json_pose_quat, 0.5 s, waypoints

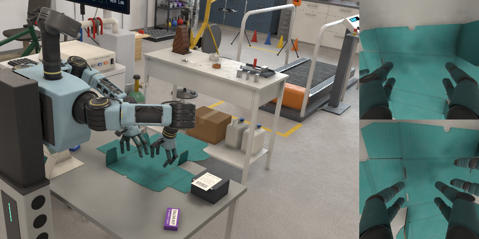R 452 -196 71, 0 23 -97, -2 97 23, 58, tips 18 -36 131, 19 38 131, -19 40 131, -19 -39 131. L 407 -69 73, 0 -23 -97, -2 97 -23, 101, tips 19 59 131, 19 -58 131, -19 -59 131, -19 58 131. Base. Camera -728 -1196 968, 72 56 -41, 64 -77 7
{"right": {"position": [0.452, -0.196, 0.071], "rotation": [0.001, -0.010, 0.993, 0.118], "gripper": 0.058, "thumb": [0.018, -0.036, 0.131], "index": [0.019, 0.038, 0.131], "middle": [-0.019, 0.040, 0.131], "ring": [-0.019, -0.039, 0.131]}, "left": {"position": [0.407, -0.069, 0.073], "rotation": [0.001, 0.010, -0.993, 0.115], "gripper": 0.101, "thumb": [0.019, 0.059, 0.131], "index": [0.019, -0.058, 0.131], "middle": [-0.019, -0.059, 0.131], "ring": [-0.019, 0.058, 0.131]}, "base": [0.000, 0.000, 0.000]}

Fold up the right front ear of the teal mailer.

{"right": {"position": [0.411, -0.265, 0.077], "rotation": [-0.001, -0.013, 0.976, 0.219], "gripper": 0.036, "thumb": [0.018, -0.026, 0.131], "index": [0.019, 0.025, 0.131], "middle": [-0.019, 0.026, 0.132], "ring": [-0.019, -0.026, 0.131]}, "left": {"position": [0.457, -0.078, 0.046], "rotation": [0.000, 0.014, -1.000, 0.026], "gripper": 0.102, "index": [0.019, -0.059, 0.131], "ring": [-0.019, 0.059, 0.131]}}
